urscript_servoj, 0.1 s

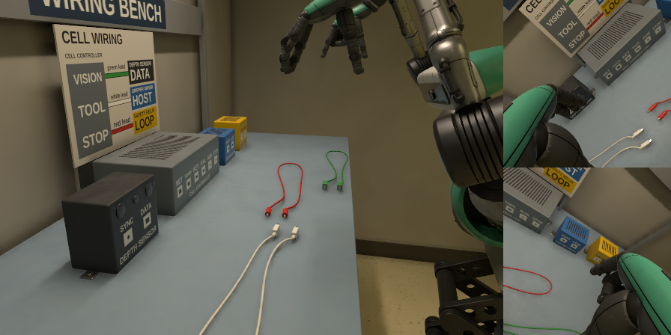R joints 164 38 -81 80 -82 110 -136, 495 -174 354, 0 0 -100, 100 0 0, 72, tips 15 -12 123, 16 105 124, 6 44 74, -10 40 66, -21 39 59. L joints 165 58 -78 87 98 -115 32, 452 307 340, 0 0 -100, -100 0 0, 96, tips 15 12 123, 21 -106 124, 4 -106 125, -13 -107 122, -28 -104 102. Torso joints 76. Base. Camera 315 974 370, 36 -88 -30, -93 -38 0
servoj([2.8549, 0.6662, -1.4078, 1.3879, -1.4234, 1.9192, -2.3774]) # right
rq_move(64) # right
set_thumb([0.015, -0.012, 0.123]) # right
set_index([0.016, 0.105, 0.124]) # right
set_middle([0.006, 0.044, 0.074]) # right
set_ring([-0.010, 0.040, 0.066]) # right
set_little([-0.021, 0.039, 0.059]) # right
servoj([2.8716, 1.0125, -1.3651, 1.5207, 1.7040, -2.0097, 0.5534]) # left
rq_move(0) # left
set_thumb([0.015, 0.012, 0.123]) # left
set_index([0.021, -0.106, 0.124]) # left
set_middle([0.004, -0.106, 0.125]) # left
set_ring([-0.013, -0.107, 0.122]) # left
set_little([-0.028, -0.104, 0.102]) # left
set_torso([0.076])
set_base([0.000, 0.000, 0.0000])

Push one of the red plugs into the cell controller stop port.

servoj([2.8561, 0.6669, -1.4070, 1.3894, -1.4226, 1.9201, -2.3763]) # right
set_index([0.016, 0.106, 0.124]) # right
set_little([-0.022, 0.038, 0.060]) # right
servoj([2.8729, 1.0130, -1.3645, 1.5215, 1.7046, -2.0112, 0.5541]) # left
set_base([0.030, -0.012, 0.0704])
